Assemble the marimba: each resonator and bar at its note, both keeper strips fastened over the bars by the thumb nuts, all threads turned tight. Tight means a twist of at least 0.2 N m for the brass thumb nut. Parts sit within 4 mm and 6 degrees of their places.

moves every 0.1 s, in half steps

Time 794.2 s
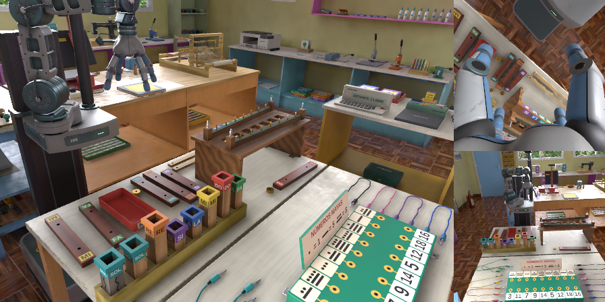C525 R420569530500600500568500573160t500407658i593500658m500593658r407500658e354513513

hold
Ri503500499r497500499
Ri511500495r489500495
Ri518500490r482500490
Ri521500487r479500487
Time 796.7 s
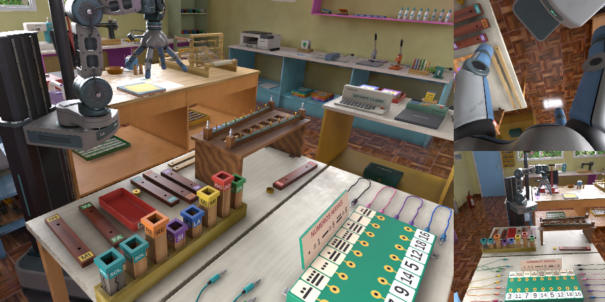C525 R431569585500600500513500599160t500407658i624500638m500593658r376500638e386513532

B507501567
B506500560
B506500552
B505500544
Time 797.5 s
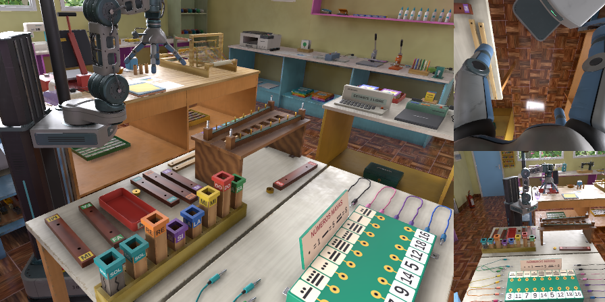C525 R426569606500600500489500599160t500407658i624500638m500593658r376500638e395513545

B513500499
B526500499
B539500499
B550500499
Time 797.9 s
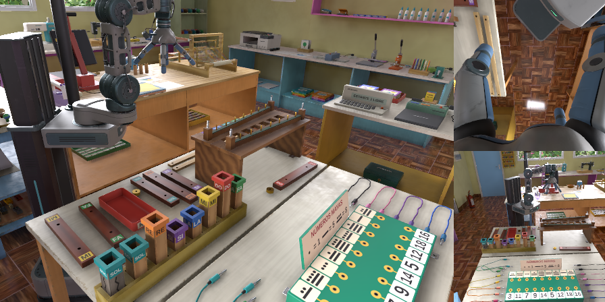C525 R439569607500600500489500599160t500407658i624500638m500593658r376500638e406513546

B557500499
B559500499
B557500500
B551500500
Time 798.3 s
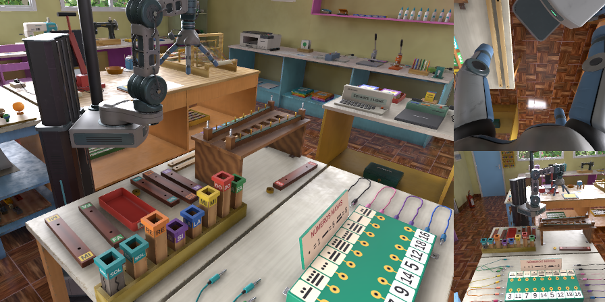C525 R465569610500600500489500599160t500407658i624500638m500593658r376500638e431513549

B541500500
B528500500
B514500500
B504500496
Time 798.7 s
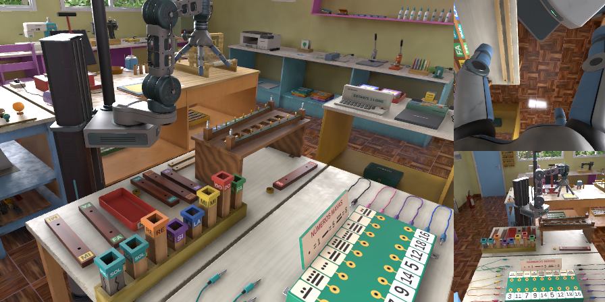C525 R475570611500600500489500599160t500407658i624500638m500593658r376500638e444513550

B500500488
B501500477
B504500465
B505500455
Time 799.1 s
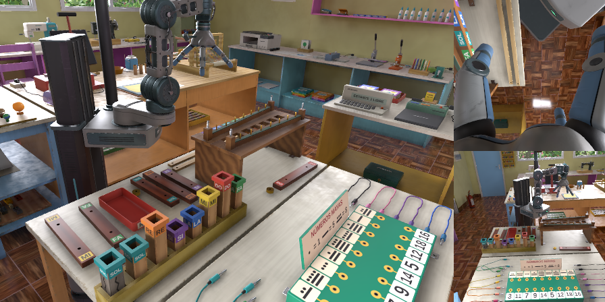C525 R479569604500600500497500600160t500407658i624500638m500593658r376500638e444513547

R501500498 B505500446
B506500438
R501500498 B507500432
B508499427
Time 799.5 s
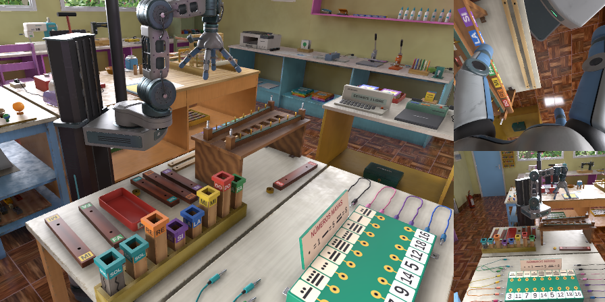C525 R488569586500600500517500599160t500407658i624500638m500593658r376500638e442513538

B508499423
B508499421
B508499422
B508499423
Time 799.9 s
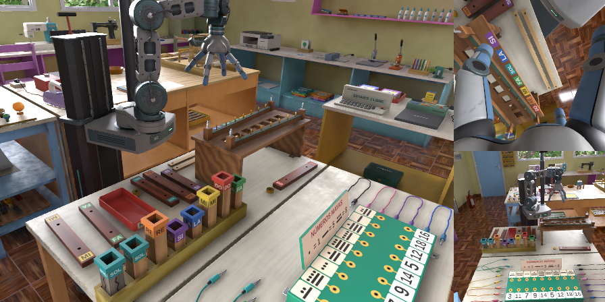C525 R494569562500600500539500592160t500407658i624500638m500593658r376500638e438513526

B508499426
B507499431
B506499437
B505500445
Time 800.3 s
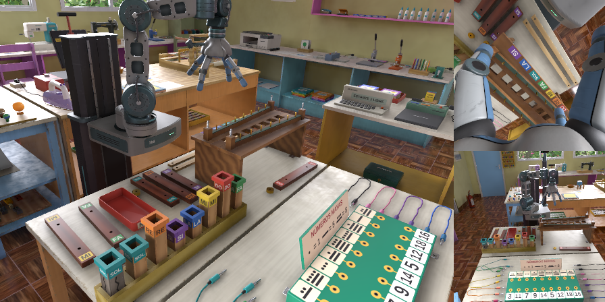C525 R494569541500600500557500582160t500407658i624500638m500593658r376500638e432513517

B505500453
B504500463
B503500473
B502500485
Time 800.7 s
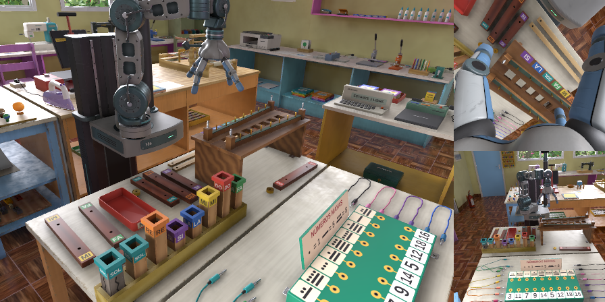C525 R493569530500600500566500576160t500407658i624500638m500593658r376500638e427513512

R501500503
R501500503
hold
hold
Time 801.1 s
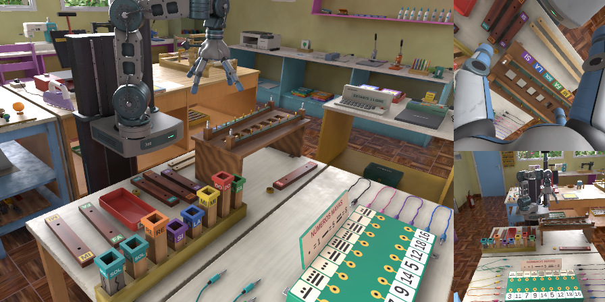C525 R493569530500600500566500575160t500407658i624500638m500593658r376500638e427513512

hold
R498502485500504500500t500508500m500492500e482502514
R494508472500508500500t500512500m500488500e468508529
R493512470500508500500t500511500m500489500e469512535
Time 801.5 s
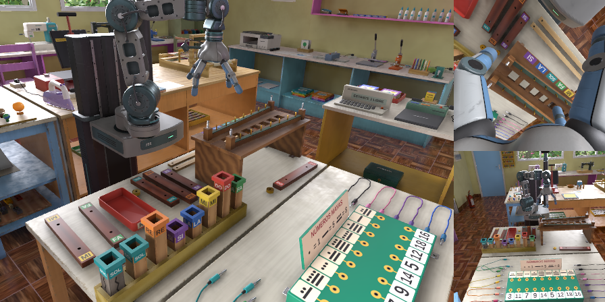C525 R492571527500600501568500573149t500417658i624500638m500584658r376500638e424514514

R491508469500508500500t500511499m500490499e475512532
R491504466498510499500t500511500m500489500e481510531
R489508450497514501500t500511500m500489500e483514546
R482518423499520502500t500512500m500489500e486516560
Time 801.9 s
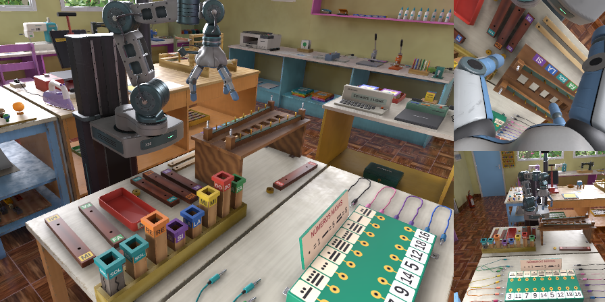C525 R491574517500600500574500567122t500430658i624500638m500572658r376500638e420516521

R474524401500526500500t500511500m500489500e492508547
R471522392498530499500t500511500m500489500e499500521
R471524388498530499500t500512500m500489500e505494496
R475530393497530501500t500512500m500489500
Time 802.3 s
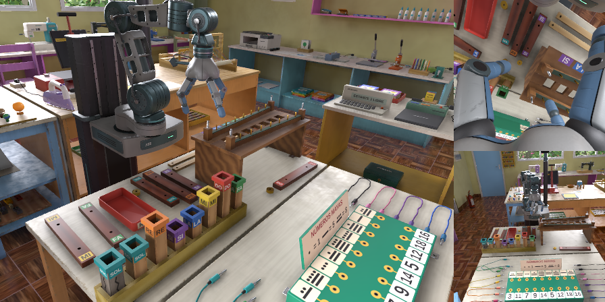C525 R485580495500600501586499550094t500445658i624500638m500559658r376500638e420516527

R477532394497530501500t500512500m500488500
R476532391497528501500t500512500m500488500
R476532391498528499500t500505500m500488500
R476532391498530499500t500505500m500494500
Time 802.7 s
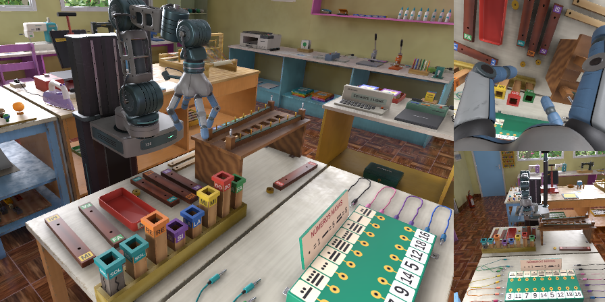C525 R480587472500600501595500531069t500457658i624500638m500545658r376500638e425514520

R476532391497530501500t500503500m500494500
R476532391497530501500t500504499i499500501m500495499r501500501
R478532392498530499500t500510497i497500503m500485496r503500503
R476532391498528499500t500501500i501500500m500498500r499500500
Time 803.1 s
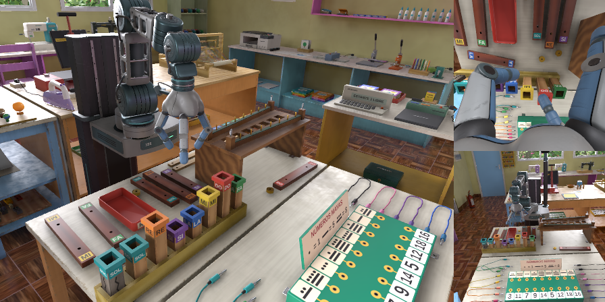C525 R475593450500600501599500511052t500465656i623500639m500535656r377500639e432513508

R477532389497528501500t500498501i501500499r499500499
R477534389497530501500
R476534391498530499500
R476532391498530499500t500499500
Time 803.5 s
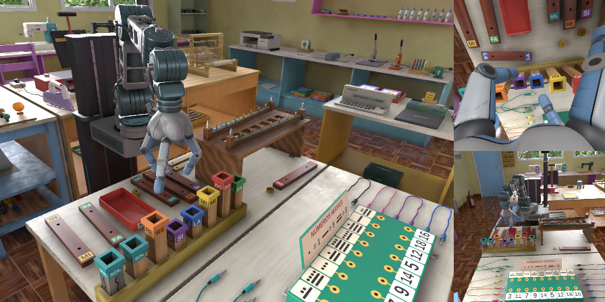C525 R470600427500600502599500490059t500461657i624500638m500539658r376500638e437518491

R476532391497530501500
R479534390497528501500
R481532398497526501500
R482528411497524498500
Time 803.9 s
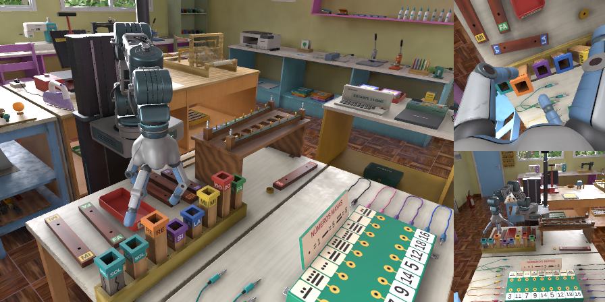C525 R465606406499600501595501470060t500460657i624500638m500539658r376500638e440528473

R487518438497518498500
R495508471
hold
hold
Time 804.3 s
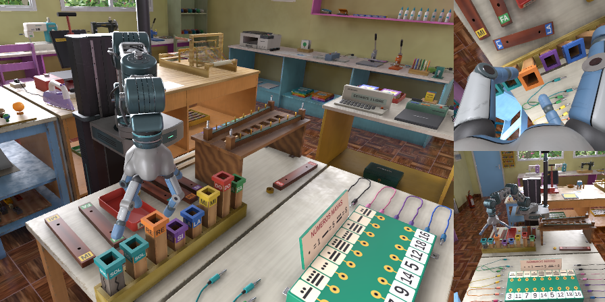C525 R464608400500600500594500465060t500460657i624500638m500539658r376500638e440533467

hold
R503512499
R504526500
R504534500
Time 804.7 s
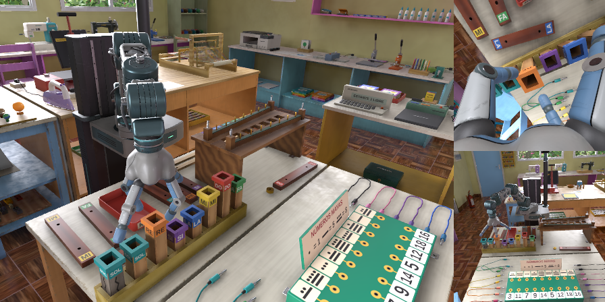C525 R465612400500600500594500465060t500460657i624500638m500539658r376500638e441533467

R502532501499498502500
R500528500
R500522500500500500500
R500512500
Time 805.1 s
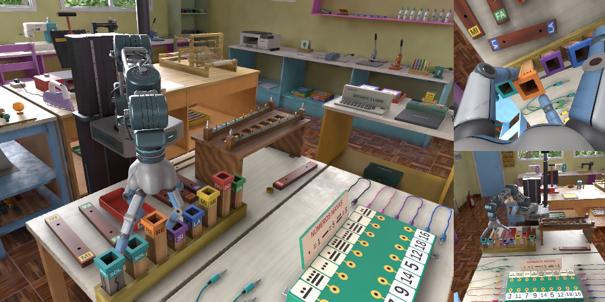C525 R465617400500600500594500466060t500460657i624500638m500539658r376500638e441534466

hold
hold
Rt500505500m500494500
hold
Rt500505500m500494500
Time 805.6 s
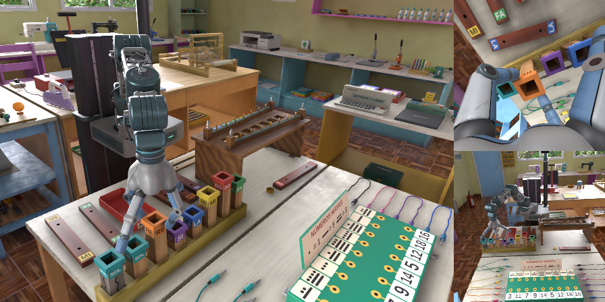C525 R465617400500600500594500465053t500464657i624500638m500536658r376500638e441534466

Rt500505500m500494500
Rt500505500m500494500
Rt500502499m500496498
Rt500505498i497500503m500491496r503500503
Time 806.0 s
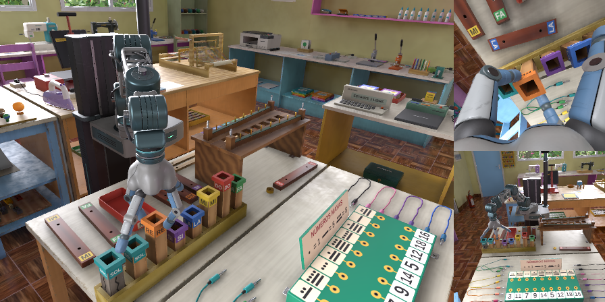C525 R465617400500600500594500465047t500467658i624500638m500533658r376500638e441534466

Rt500508496i494500505m500485493r506500505
Rt500510496i493500506m500484494r507500506
Ri493500505r507500505
Ri493500505r507500505
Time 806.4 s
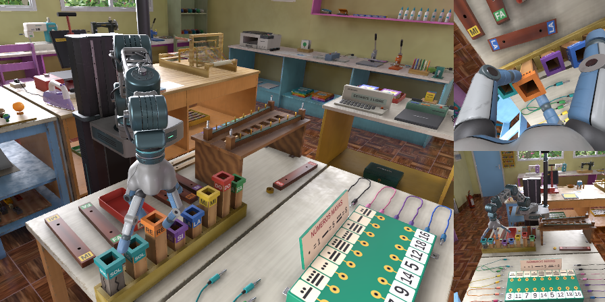C525 R465617400500600500594500466044t500468657i617500644m500531657r383500644e441534466

Ri493500505r507500505
Ri493500505r507500505
Ri493500505r507500505
R500484500i493500504r507500504
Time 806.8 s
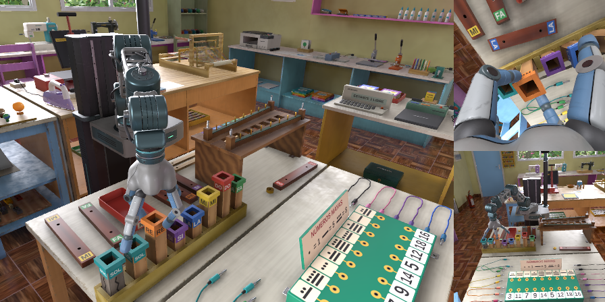C525 R465617400500600500594500465044t500468657i609500649m500531657r391500649e441534466

R500456500i493500504r507500504
R502426501i492500504r508500504
R501406506
R508396514i494500503r506500503
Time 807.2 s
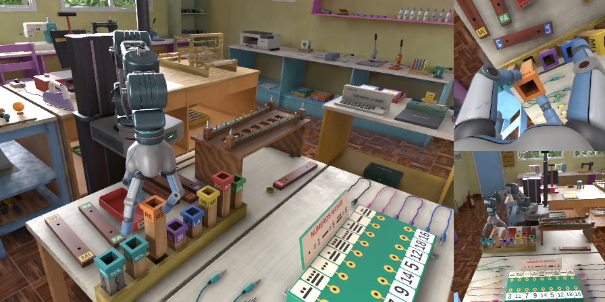C525 R465603400500600499594500465044t500468657i601500654m500531657r399500654e441532468

R515398528
R529414549
R541434570
R546450585
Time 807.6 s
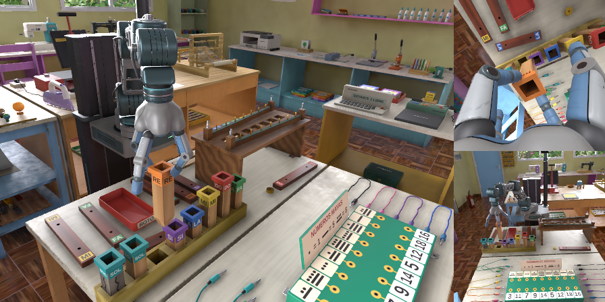C525 R470585410500600499594500465044t500468657i597500656m500531657r403500656e442526476

R550454590
R550456590502502501500
R550456590
R550458590
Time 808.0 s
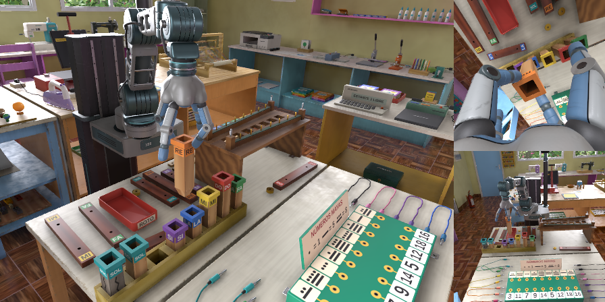C525 R481576429500600500594500465044t500468657i597500656m500531657r403500656e444519491

R548458589e515480563
R550460590e517484560
R550460590502502501500
R549460592
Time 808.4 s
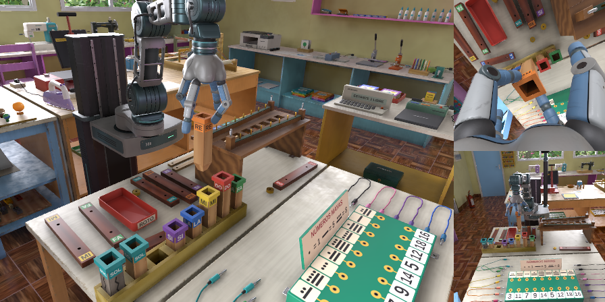C525 R491567448500600500593500464044t500468657i597500656m500531657r403500656e447515504

R549460592
R552460591500500500500
R550460590
R550460590
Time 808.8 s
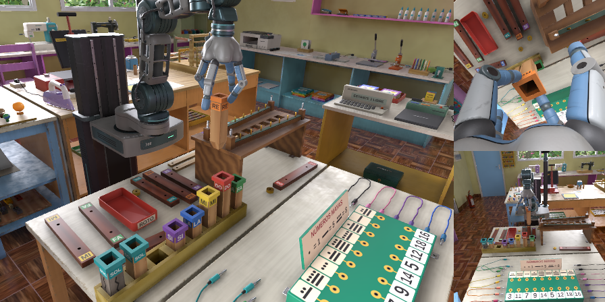C525 R501559467500600499593500464044t500468657i597500656m500531657r403500656e449514513

R550460590502502501500
R552466591
R550472593
R549484595
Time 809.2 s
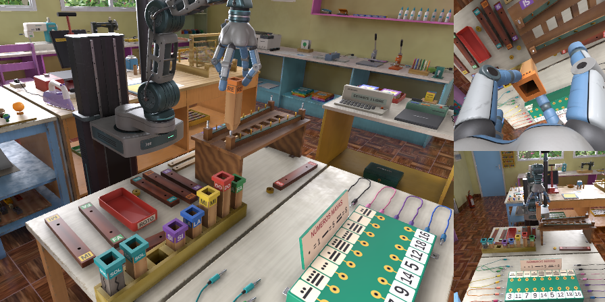C525 R512552487499600500593501463044t500468657i597500656m500531657r403500656e455514521

R551500596
R554512595501502498500
R554518595
R552522594
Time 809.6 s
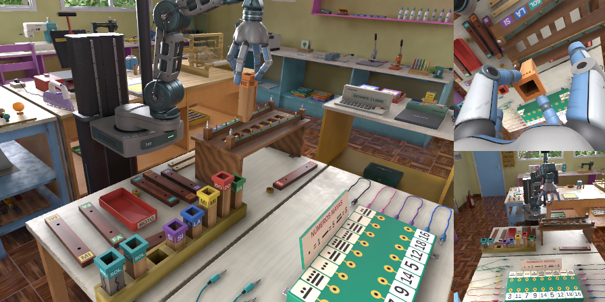C525 R523553507500600500592500461044t500468657i597500656m500531657r403500656e459514528

R551522596
R551522596
R551522596
R552524594500502500500
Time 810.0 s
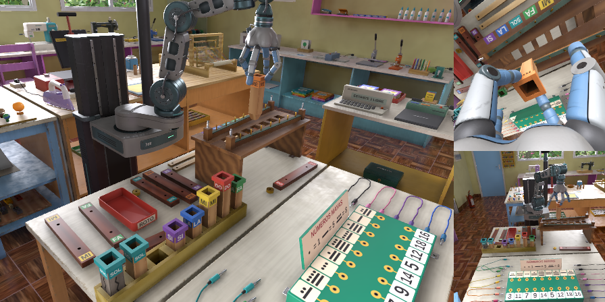C525 R534558527500600500592500461044t500468657i597500656m500531657r403500656e465514536

R552524594
R552524594
R552524594
R552524594
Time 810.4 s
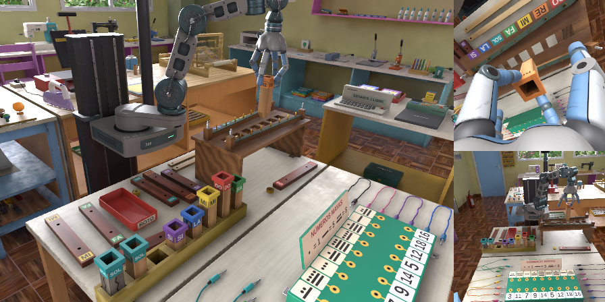C525 R545563547499600499592500460044t500468657i597500656m500531657r403500656e475517545

R551526596501500498500
R546524588
R540520575501502498500
R529514551
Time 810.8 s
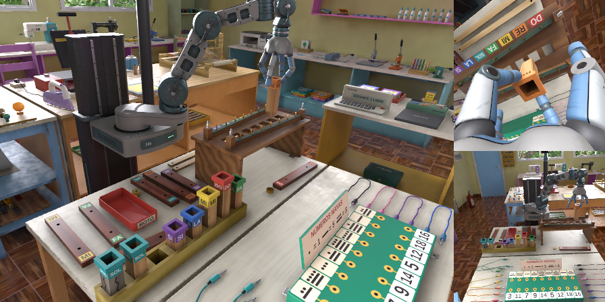C525 R554568566499600500592500460044t500468657i597500656m500531657r403500656e486521554

R514506523
R502500504
hold
hold
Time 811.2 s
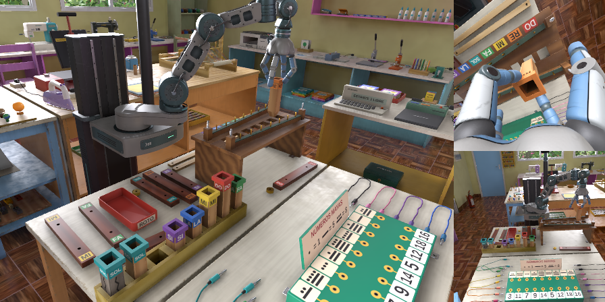C525 R556569569500600500591500459044t500468657i597500656m500531657r403500656e488522556

R499512502500498500500
R497526501
R497536501500498500500
R498540499
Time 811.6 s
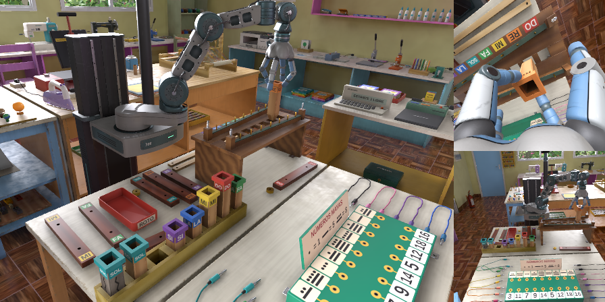C525 R556574569500600500592500461044t500468657i597500656m500531657r403500656e486522555

R499544497
R499548497
R500560500
R499572502
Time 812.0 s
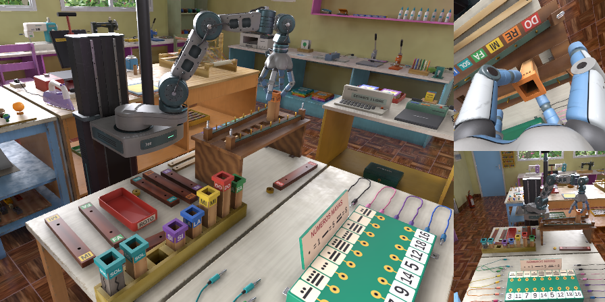C525 R556585569500600500592500461044t500468657i597500656m500531657r403500656e485521555

R500580500
R498580499
R498576499
R500568500
